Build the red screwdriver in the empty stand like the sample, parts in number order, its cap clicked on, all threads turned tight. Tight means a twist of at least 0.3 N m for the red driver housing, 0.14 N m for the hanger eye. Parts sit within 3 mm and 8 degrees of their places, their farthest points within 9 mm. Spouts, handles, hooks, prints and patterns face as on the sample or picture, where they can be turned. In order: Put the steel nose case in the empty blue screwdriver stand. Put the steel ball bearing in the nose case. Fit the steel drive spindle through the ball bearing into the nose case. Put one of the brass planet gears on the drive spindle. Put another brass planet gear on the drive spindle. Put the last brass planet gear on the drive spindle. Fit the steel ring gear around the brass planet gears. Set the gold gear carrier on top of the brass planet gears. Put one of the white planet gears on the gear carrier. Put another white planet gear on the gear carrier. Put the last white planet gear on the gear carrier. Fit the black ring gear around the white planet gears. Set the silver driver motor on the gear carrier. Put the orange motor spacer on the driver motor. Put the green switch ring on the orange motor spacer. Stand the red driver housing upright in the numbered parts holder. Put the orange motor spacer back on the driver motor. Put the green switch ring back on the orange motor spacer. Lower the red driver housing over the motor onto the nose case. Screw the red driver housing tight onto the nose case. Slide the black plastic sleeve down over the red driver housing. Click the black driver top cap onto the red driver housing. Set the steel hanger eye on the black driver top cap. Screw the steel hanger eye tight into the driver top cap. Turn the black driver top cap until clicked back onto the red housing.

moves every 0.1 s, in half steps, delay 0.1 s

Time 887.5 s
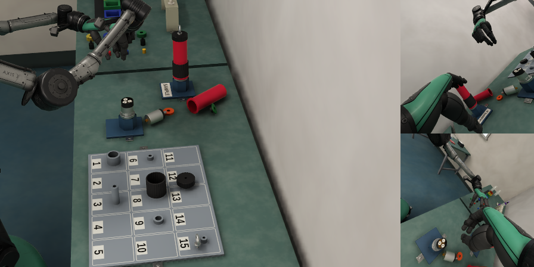C535 R440734686503600507450496587006t515537624i523558625m506558625r490540565l479539559e408712599 L428759745564571469436571530096t515512623i521394624m504394625r488393622l472396602e319728720

Rt500504500i500496500m500496500
Rt500504500i500496500m500495500
Rt500504500i500496500m500495500
Rt500501500i500499500m500499500
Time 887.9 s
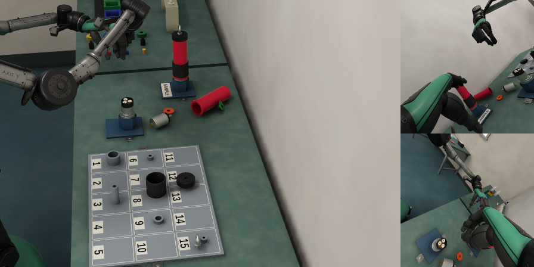C535 R440734686503600507450496587000t515541624i524553625m506553625r490540566l479539559e408712599 L428759745564570469436571530096t515512623i521394624m504394625r488393622l472396602e319728720

Rt501509497i499496499m500496498r500500498l500500499
Rt502517493i498492497m499492496r500500497l500500497
Rr500500497l501500497
Rt501506498i499497499m500497499r500500497l501501497
